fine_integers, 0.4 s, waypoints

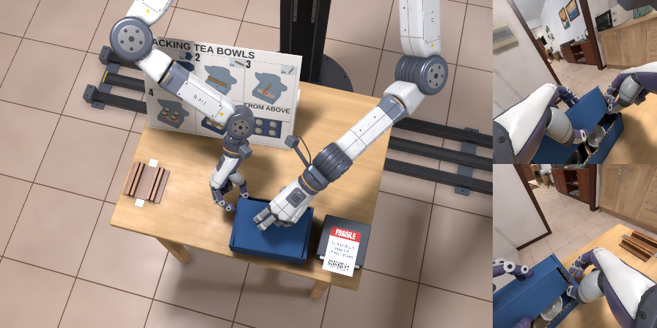R 632 -123 91, 52 45 -73, 51 -84 -15, 21, tips 16 29 124, 24 65 126, 6 65 125, -10 40 66, -22 39 60. L 658 -39 130, 10 -40 -91, -82 48 -30, 56, tips 16 -11 125, 24 -82 126, 6 -81 125, -10 -41 62, -21 -40 56. Base. Camera 1000 18 1478, -32 -9 -94, -12 99 -5
63248,-12272,9094,-25704,-6395,-9309,2079,1575,2910,12400,2356,6493,12558,591,6487,12500,-986,3988,6577,-2162,3886,5953,65807,-3861,12976,14147,-26093,6244,5579,1611,-1094,12456,2435,-8236,12560,606,-8110,12546,-995,-4104,6152,-2120,-4003,5585,0,0,0

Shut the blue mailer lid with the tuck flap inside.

63145,-12405,8270,-25681,-6419,-9279,1686,1446,3269,12374,2343,6539,12550,587,6410,12504,-992,4088,6463,-2121,3937,5912,65506,-3805,12233,14146,-26440,6688,5316,1411,-1232,12436,2354,-8140,12560,605,-8073,12549,-995,-4103,6352,-2120,-3903,5785,-4,-37,-9
